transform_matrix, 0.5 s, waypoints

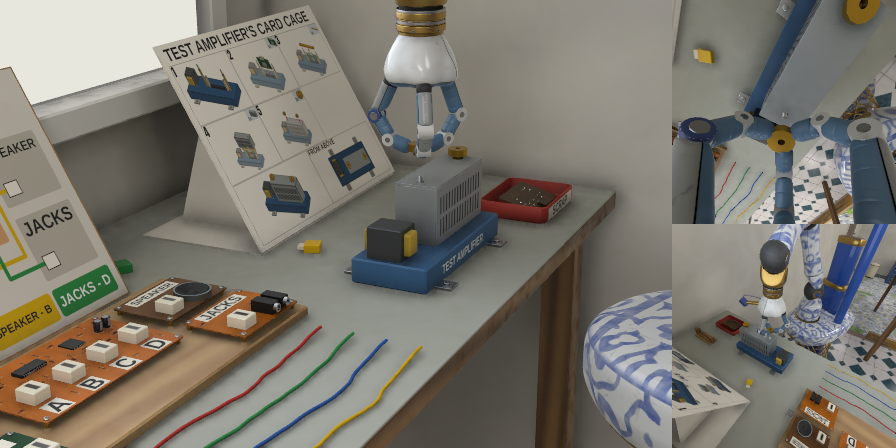R 450 130 145, 1 -1 -100, -95 -33 0, 19, tips 0 -19 132, 14 8 131, -15 9 132. Camera -462 1105 503, 70 -64 -32, -68 -73 -2
matrix: 0.326 -0.945 0.006 0.450 -0.945 -0.326 -0.006 0.130 0.007 -0.004 -1.000 0.145; gripper: 0.019; thumb: 0.000 -0.019 0.132; index: 0.014 0.008 0.131; middle: -0.015 0.009 0.132

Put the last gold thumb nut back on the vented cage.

matrix: 0.324 -0.946 0.005 0.449 -0.946 -0.324 -0.006 0.127 0.007 -0.003 -1.000 0.124; gripper: 0.005; thumb: 0.000 -0.013 0.128; index: 0.008 0.003 0.127; middle: -0.008 0.004 0.127
